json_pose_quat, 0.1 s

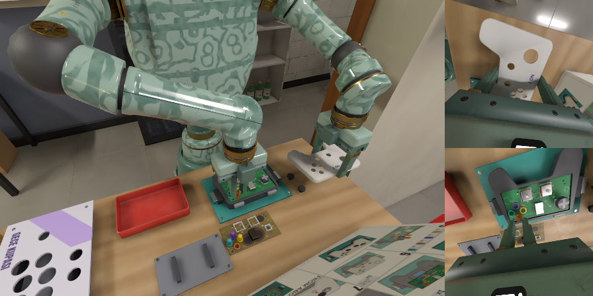R 437 -42 886, 0 1 -100, 1 100 1, 15. L 466 201 915, 0 0 -100, 100 0 0, 79. Base. Camera 730 -198 1302, -71 28 -65, 39 92 -2
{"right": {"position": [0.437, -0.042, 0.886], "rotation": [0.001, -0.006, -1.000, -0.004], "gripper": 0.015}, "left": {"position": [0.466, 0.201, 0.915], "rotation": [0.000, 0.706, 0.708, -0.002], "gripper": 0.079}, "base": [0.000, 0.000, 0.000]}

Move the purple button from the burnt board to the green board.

{"right": {"position": [0.460, -0.057, 0.902]}, "left": {"rotation": [0.001, 0.706, 0.708, -0.002], "gripper": 0.069}}
